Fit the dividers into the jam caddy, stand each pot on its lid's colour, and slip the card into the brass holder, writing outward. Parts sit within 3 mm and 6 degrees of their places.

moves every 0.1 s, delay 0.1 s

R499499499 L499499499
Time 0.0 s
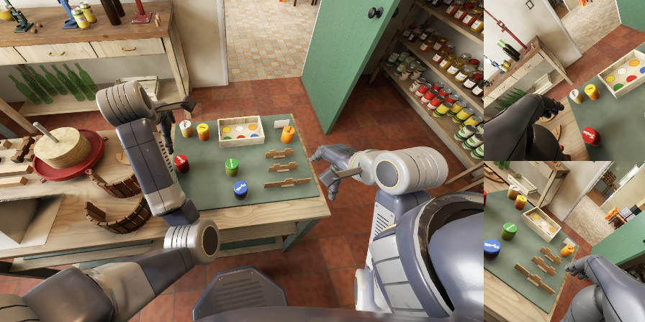C556 R555617316500600500482500598096t515488623i521606624m504606625r487607622l472604602e574629249 L449611347500600500518500402096t515512623i521394624m504394625r487393622l472396602e475614273

B500500495
B501498481
R500500498 B502496463
B503495448
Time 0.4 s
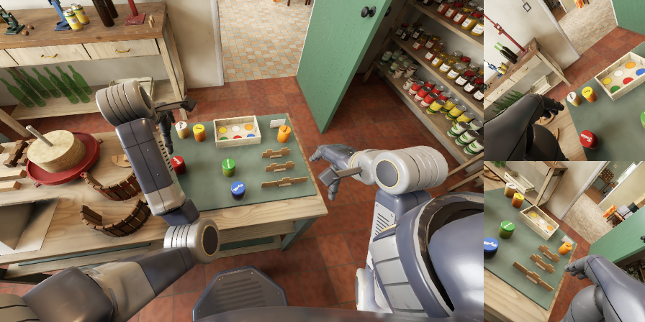C556 R556617315500600500483500599096t515488623i521606624m504606625r487607622l472604602e575629249 L451611348500600500517500401096t515512623i521394624m504394625r487393622l472396602e476614273

B503495440
B503495440
B502495446
B501496458
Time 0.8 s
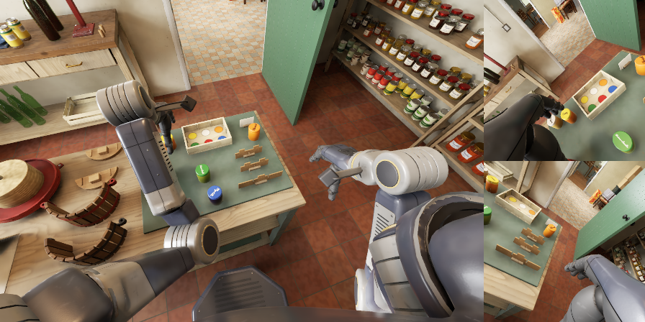C556 R557617318500600500484500599096t515488623i521606624m504606625r487607622l472604602e573628252 L452611352500600500516500401096t515512623i521394624m504394625r487393622l472396602e474614276

B501498474
L498500498 B501499488
B502499486
B503498471
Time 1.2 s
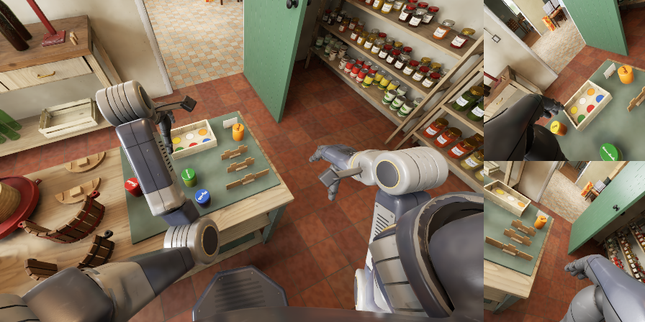C556 R554617318500600500483500599096t515488623i521606624m504606625r487607622l472604602e572628252 L448611351500600500517500402096t515512623i521394624m504394625r487393622l472396602e473614276

B505498453
B506497442
B506496439
B506496442
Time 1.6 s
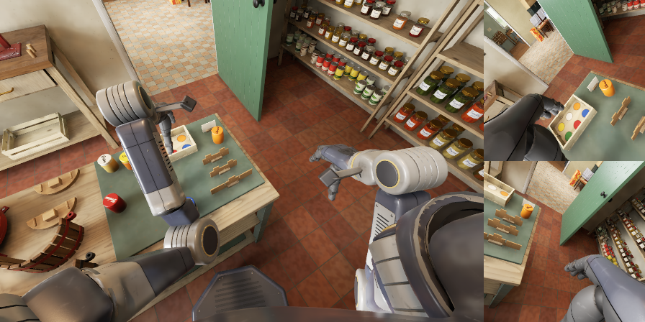C556 R554618314500600500485500599096t515488623i521606624m504606625r487607622l472604602e571630247 L450612349500600500515500401096t515512623i521394624m504394625r487393622l472396602e472615273

B505497452
B503498466
B501499484
hold
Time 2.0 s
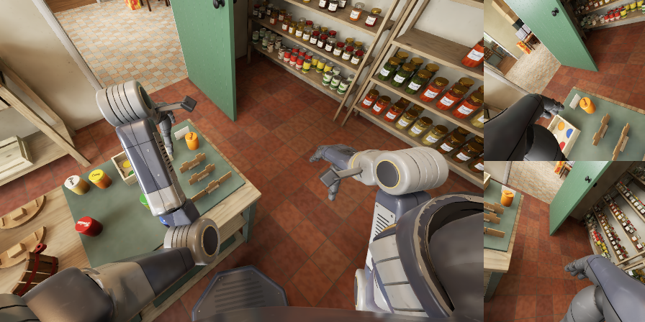C556 R553619317500600500483500599096t515488623i521606624m504606625r487607622l472604602e571630250 L448613350500600500517500401096t515512623i521394624m504394625r487393622l472396602e472616275

hold
hold
hold
hold
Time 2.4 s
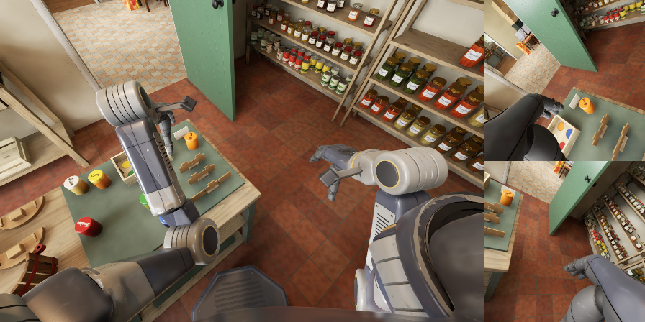C556 R553619317500600500483500599096t515488623i521606624m504606625r487607622l472604602e571630250 L447613350500600500517500402096t515512623i521394624m504394625r487393622l472396602e473616275

hold
hold
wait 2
Re509500504 L499499499
R500499499e517501509 Le501502505
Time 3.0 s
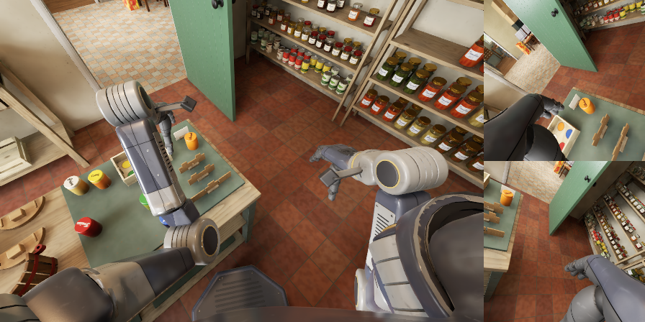C556 R553619317500600500483500599096t515488623i521606624m504606625r487607622l472604602e573630251 L447613350500600500517500402096t515512623i521394624m504394625r487393622l472396602e473616276

Re523501513 Le502504508
Re526502517 L500498499e502505509
Re527502521 Le502506511
Re527501524 Le502506512
